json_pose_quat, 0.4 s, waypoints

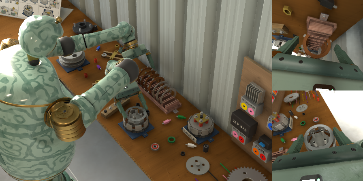R 432 -100 88, -10 -87 -49, -99 10 2, 90. L 625 121 71, 0 -64 -77, 100 0 1, 110. Base. Camera -287 -1234 1363, 41 64 -65, 82 -57 -4
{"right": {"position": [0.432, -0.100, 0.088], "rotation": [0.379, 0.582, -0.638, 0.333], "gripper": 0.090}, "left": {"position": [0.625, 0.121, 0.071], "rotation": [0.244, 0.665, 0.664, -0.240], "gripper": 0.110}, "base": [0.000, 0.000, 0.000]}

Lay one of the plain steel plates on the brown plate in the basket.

{"right": {"position": [0.431, -0.099, 0.073], "rotation": [0.380, 0.578, -0.639, 0.336], "gripper": 0.084}, "left": {"position": [0.625, 0.111, 0.060]}}
